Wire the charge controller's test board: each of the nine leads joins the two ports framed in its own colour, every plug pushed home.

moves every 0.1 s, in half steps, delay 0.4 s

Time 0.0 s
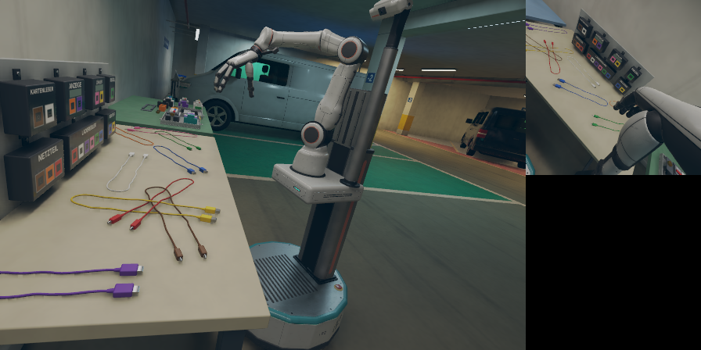C518 R470520586500600499412500452136t521485675i530648677m506649678r482650673l460647646e582460548

hold
Ri499500500m500498500
Ri497500500m500473498r500485502l500497502
Ri494500500m501437479r501441491l502469509
Ri493500499m502422446r502416458l509424494
Rm503444439r503429424l511413455
Rm502476456r501467433l506445432
Rm501495483r501494464l502484451
Rm500498491l501501481
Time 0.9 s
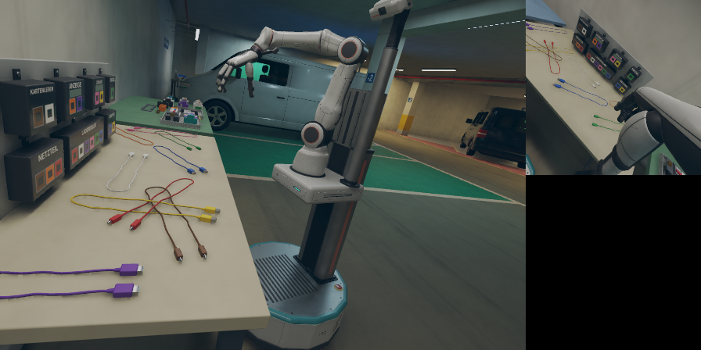C518 R470521586500600499412500452119t521485675i525648677m506601667r483609671l461627653e582460548

Rm500500493r501500498l501502495
Rr501500499l500502495 B503502500
Rl500501496 B511508500
B522515500
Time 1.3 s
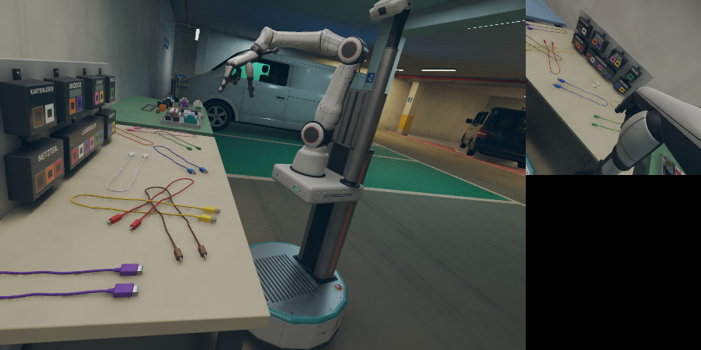C518 R470520586500600499412500452097t521484675i522643678m509562611r485557595l469554590e582460548

B532522500
B539528499
B545532499
B550535500
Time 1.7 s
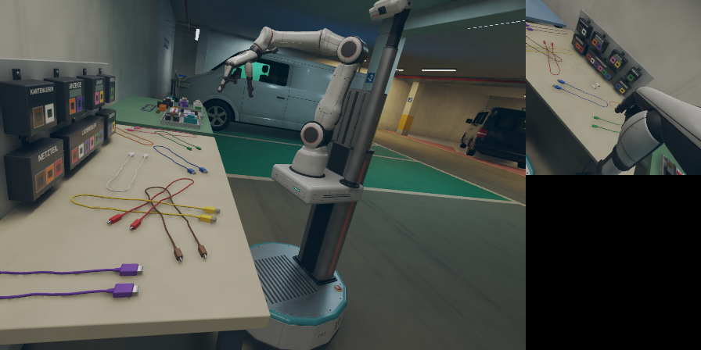C518 R469520583500600499412499452097t521484675i522643678m509562605r486557594l469556585e581460546

B551535500
B549534499
B544531499
B539528500
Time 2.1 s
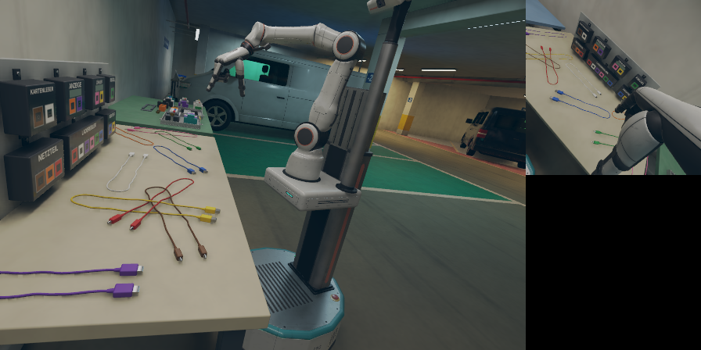C518 R457520560500600499412499452097t521484675i522643678m509562605r486557594l470556585e568460522

B532522500
B523516500
B512508500
hold
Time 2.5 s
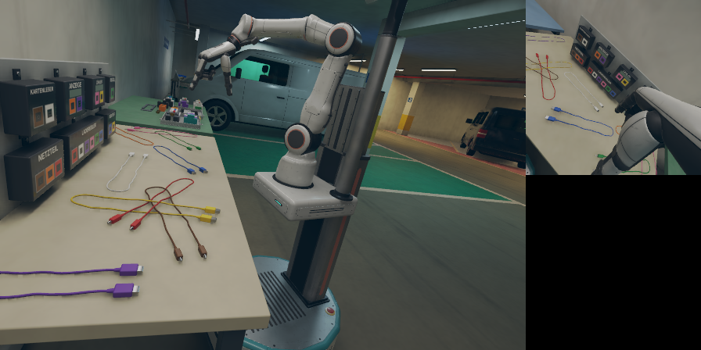C518 R446521537500600500412500452097t521484675i522643678m509562605r486557594l470556585e557460500

hold
hold
hold
hold
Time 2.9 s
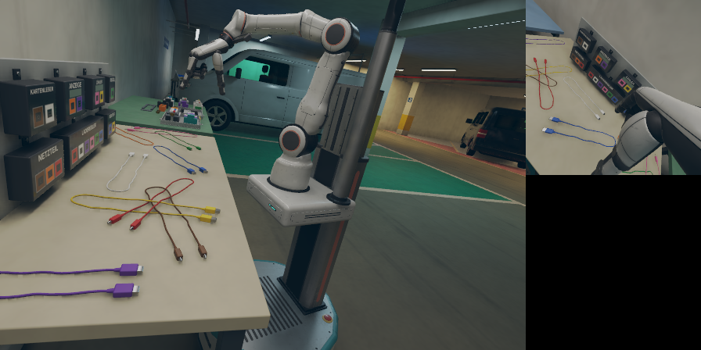C518 R442520530500600500412500452097t521484675i522643678m509562605r486557594l470556585e554460493

R495504470499492499500t500505501i499496500
R490512438498484496500t500511501i499491500
R489528413497476494500t500513501i500492499
R490542397494472492500t500513500i500494498
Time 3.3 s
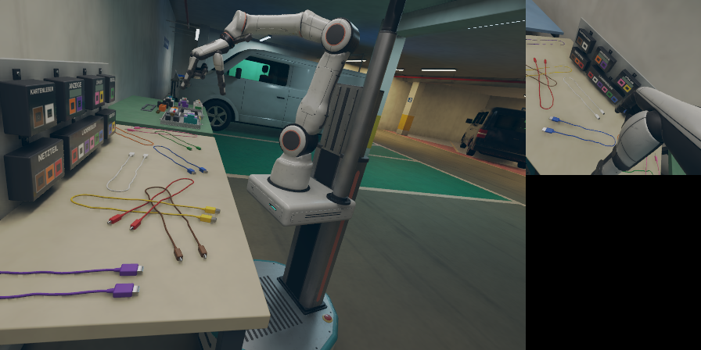C518 R443520531500600499412500452097t521484675i522643678m509562605r486557594l470556585e554460493

R492546391494470489500t500512500i500493499
R495546388493470487500t500513500i500489500
R498546388487484490500t500513500i500487500
R499546390480502495500t500512500i500487500
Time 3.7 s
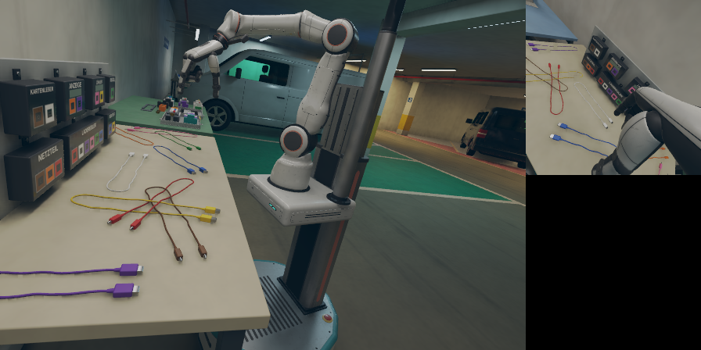C518 R441525516504600498420502440079t522496677i521633678m509562605r486557594l470556585e554460495

R502544392476516497500t500510499i500487493
R505544392473526497500t500509495i500488486
R505544392472532495500t500510488i502488480
R505544395471536492500t501509483i502490485
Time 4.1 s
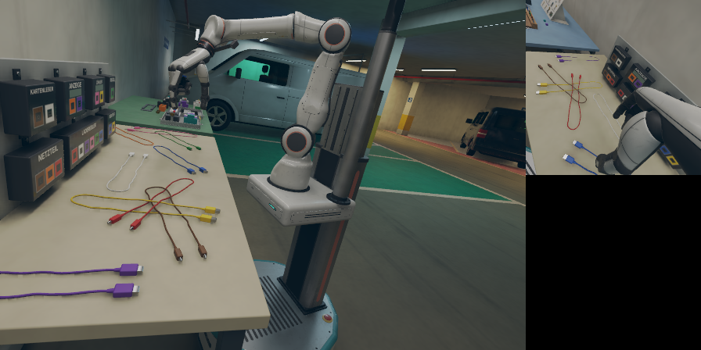C518 R440537489514599492430504429054t522514677i521618678m509562605r486557594l470556585e551459500

R505544395470538488500t500504491i502490493
R508544395468540487500t501504490i502490498
R508544395470542485500t501508494i500495500
R509544394471544481500t502512494i501495500
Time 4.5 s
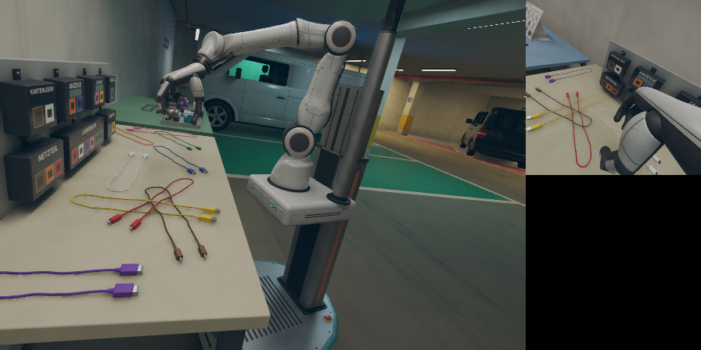C518 R441546464516594471416497446032t522528665i523600658m509562605r486557594l470556585e555460502

R511544395472544477500i500497500
R510546396475544477500t501507499
R511546398480542478500t500502500
R512544399485536483500t500501500
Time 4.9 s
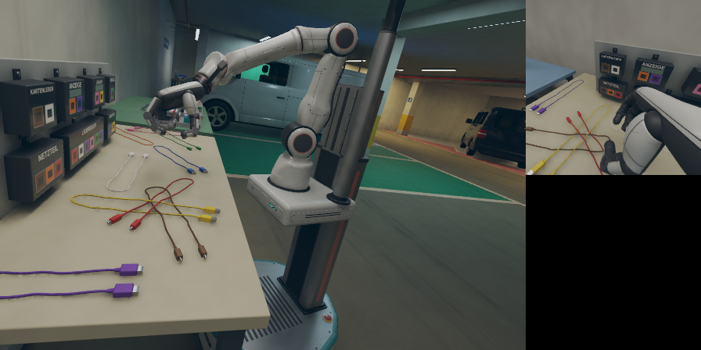C518 R443556439516583447403502474020t523536655i524592657m509562605r486557594l470556585e554459505

R512542399501516501500t500502500
R513540402519498518500t500500499i500497499r500500499l500500499
R513540410526492525500t501506497i501492497m500500497r500500496l501500497
R512538423523494525500t500501499i500498499m500501500r500500499l501500499
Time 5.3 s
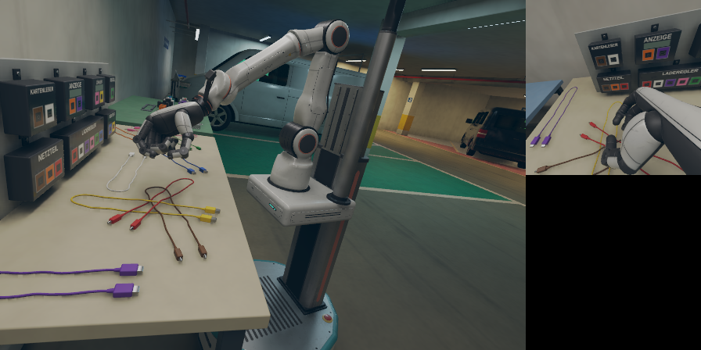C518 R444565418512573433401515499013t524542655i525590656m509562605r486557594l470556585e548459505

R508530450513504515500t501506499i501495499m500500498r500501498l501500498
R505524474503512503500t499498502i499504502m500500502r500500502l500500502
R503514491499512499500m500500502
R501506496
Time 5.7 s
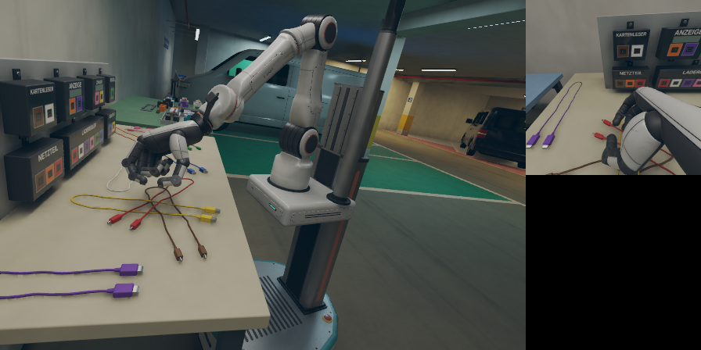C518 R446576399503583444400504500007t525545653i525586655m509561603r486557592l470556583e536459497

Rt500499500
hold
hold
hold
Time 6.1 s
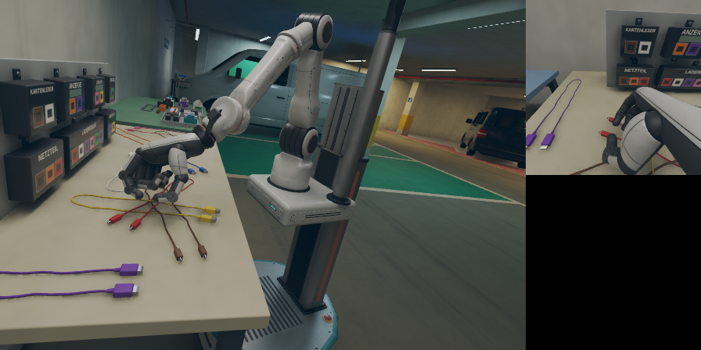C518 R447581393497585448400500506010t524544654i525589657m509562605r486557594l470556585e531460489

hold
hold
R500498503
hold
R500498506
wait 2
R500498500
R499502499500502500500
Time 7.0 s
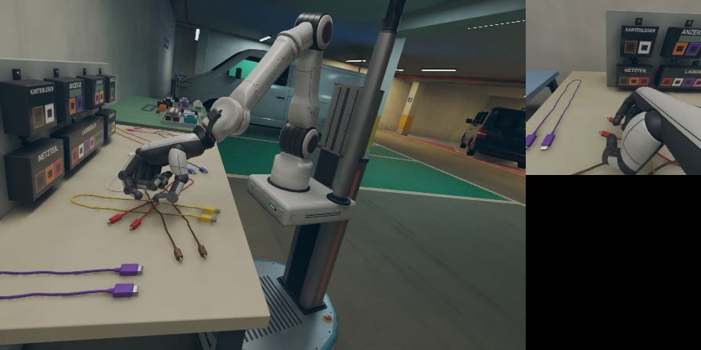C518 R447581394497585447400500506010t524544654i525589657m509562605r486557594l470556585e531460490

R494524492
R490546482500502500500
R488548481
R491536486
R497522494
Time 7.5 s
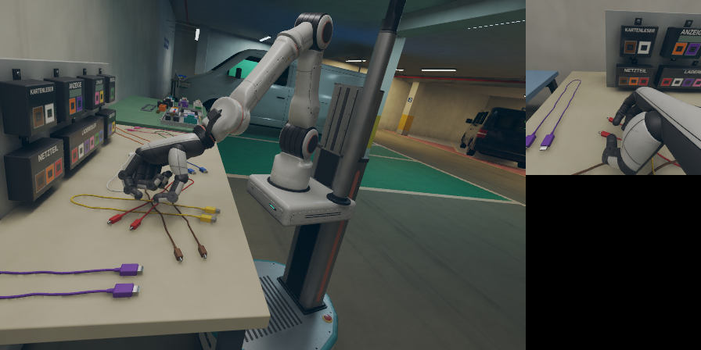C518 R447582393496585447400500507010t524544654i525589657m509562605r486557594l470556585e529460487

R501512501
R509504503
R514500502
R517498499
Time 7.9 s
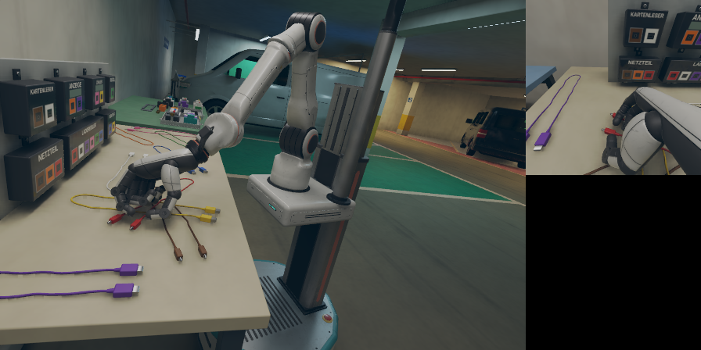C518 R444591389496585448400500508010t524544654i525589657m509562605r486557594l470556585e523463479

R516498501
R511504502
R504510504
R500514503
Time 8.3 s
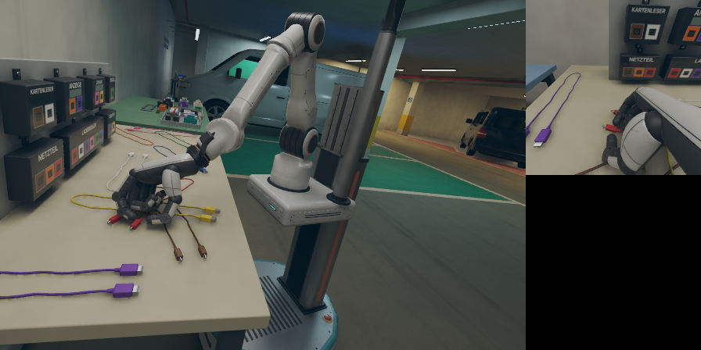C518 R446593389496585448400500508010t524544654i525589657m509562605r486557594l470556585e524463479

R500514503
R500508503
R500508503499500499500t500500501
Rt500505501i501496501
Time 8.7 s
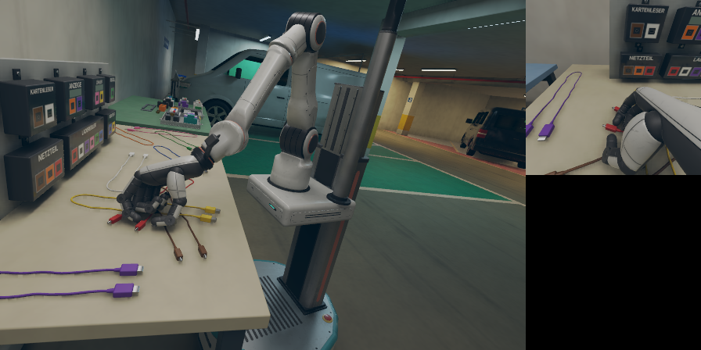C518 R448594389496585448400500508010t524544654i525589657m509562605r486557594l470556585e523463478

hold
Ri500495500
Rt499503500i500495500
Ri500495500
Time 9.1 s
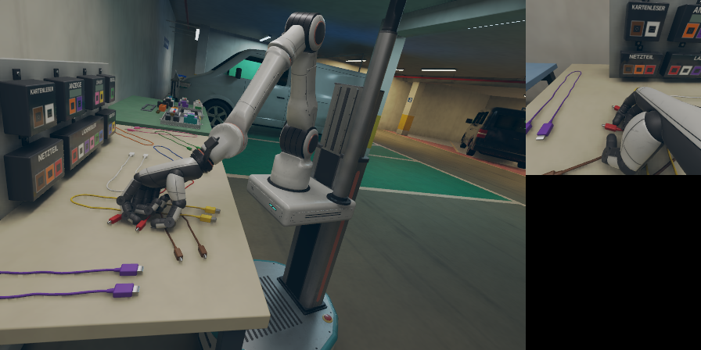C518 R448595389496585447400500508010t525544654i525589656m509562605r486557593l470556585e523464478

Ri500495500
Rt499503500i500499500
Rt499505498i501494497m500500498r500501499l500500498
Rt500513494i502487493m500500495r500500496l500500496
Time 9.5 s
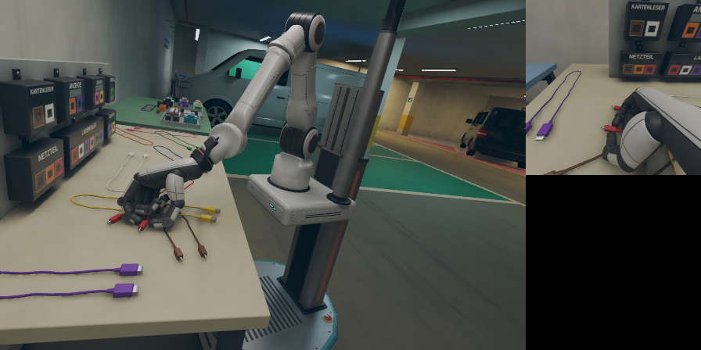C518 R448595389496585447400500508003t526549654i526584656m509562605r486557593l470556585e523464478

Rt501518491i504482490l501501496
Rm500500495r500500496l501501496
Rm500500496r500500496l501501496
Rt501517492i493485492m500500496r500500496
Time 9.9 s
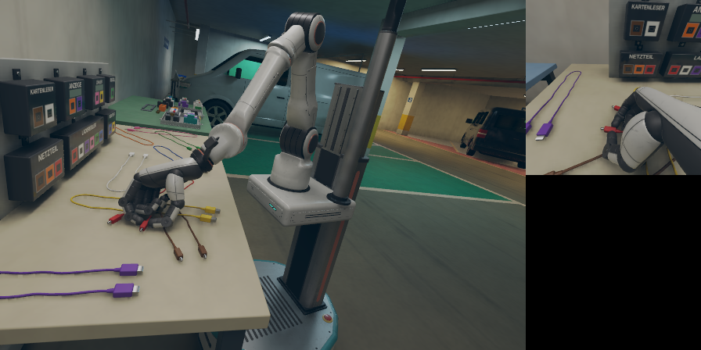C518 R448595389496585448400500508000t526551654i526581656m509562604r486557593l470556584e523464478

Rm500500496r500501496l500501497
Ri494484491m500500496r500501496l500501497
Rt502517492i502481489m500500496r500501496l500501497
Rm500500496r499501496l500501497
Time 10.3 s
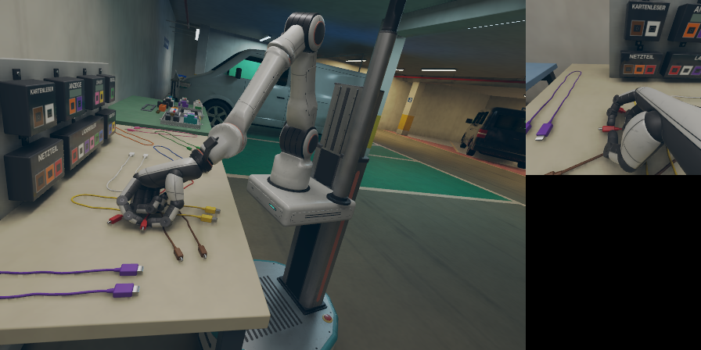C518 R448595389496585447400500508000t524552653i538577655m509562598r486557588l470557579e523464478

R503506503
R501502501m500501497r499502498l500501498
R500498500t502516493i503482490m500501499r500501499
Rt501508496i501491494m500500504r500499503l501499502
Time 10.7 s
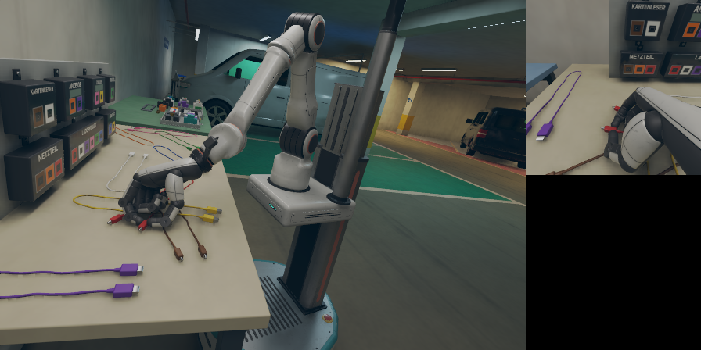C518 R448595389496585447400500508000t524553653i526580657m509562593r486558583l470558575e523464478

Rt501497500i499503498m500499512r500499505l501497508
Rt501492501i499509500m500499512r500498511l501497510
Rt501491502i499510501
Rt500492502m500500503r500500507l501499505
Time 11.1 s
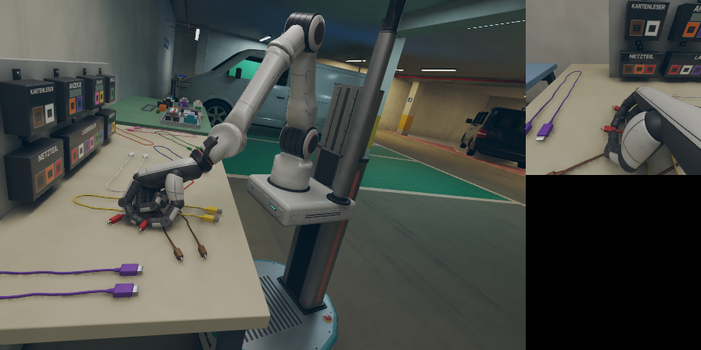C518 R448595389496585447400501508000t523553653i526580657m509563590r486559580l469559573e523464478

Rm500500503r500500505l500500503
Rr500501505l500500503
R501494501l500500502
R501482501
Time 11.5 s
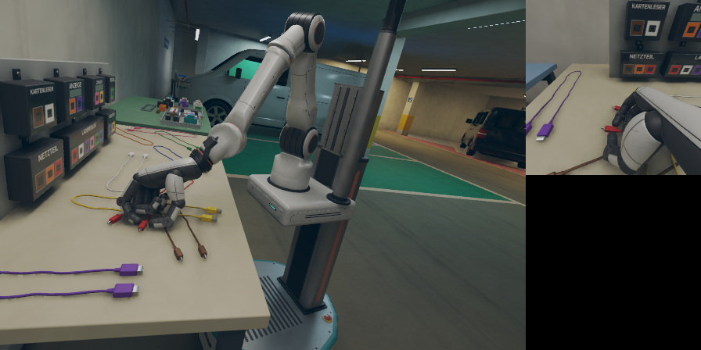C518 R448595389496585447400500508008t525545654i525588656m509561602r486557591l470556583e523464478

R502468507t500501500i500499500l501500500
R511456521t500502499r500500498l500500499
R518456533l500500498
R518462533
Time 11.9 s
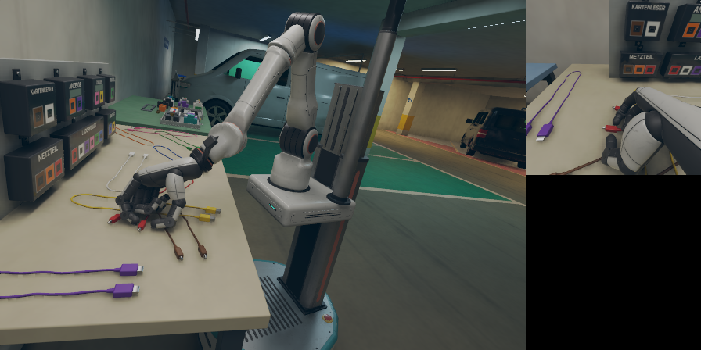C518 R448594389496585447400500508012t524542655i525590657m509561605r486557596l470556586e523463478

R515474528500500500500
R509484517
R503492508
hold
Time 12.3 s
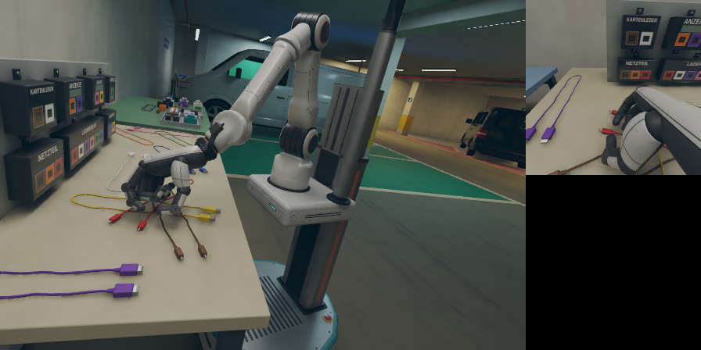C518 R450585394496585447400500508011t524543654i525590657m509561605r486557595l470556585e531460489

hold
hold
R493508487500492500500
R485520475500484500500
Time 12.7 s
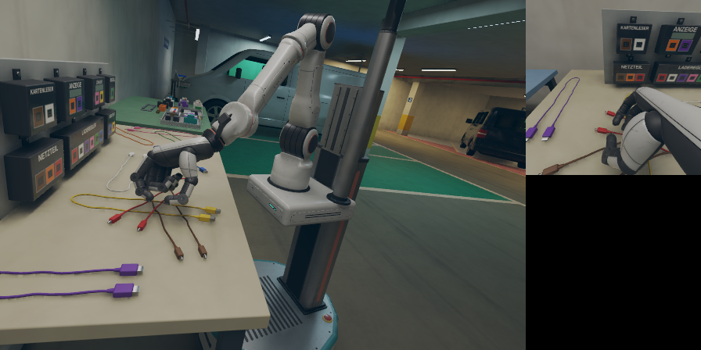C518 R452582397496585447400500508011t524544654i525590657m509561605r486557594l470556585e533459492

R481526471500482500500
R487528476500488500500
R491530483
R495528490
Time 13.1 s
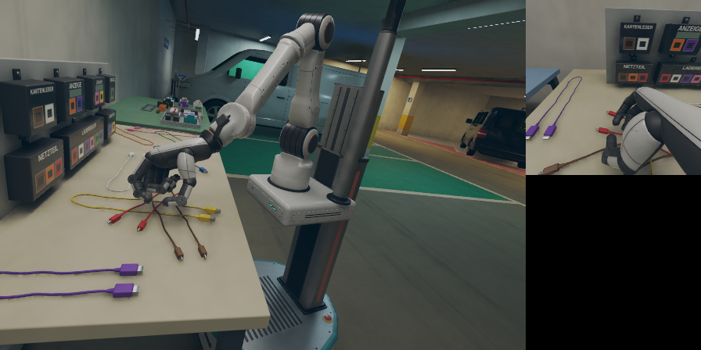C518 R451585394499585447400500502011t524544654i525590657m509561605r486557594l470556585e530460489

R498524496
R501520501499500501500
R503518503
R501512501
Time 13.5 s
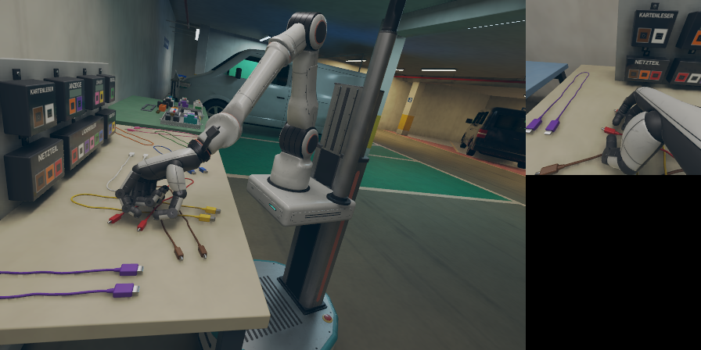C518 R448591390502585448400501496010t524544654i525590657m509561605r486557594l470556585e525462483

hold
Rt500502501i500497500
Rt499503501i500495500
hold
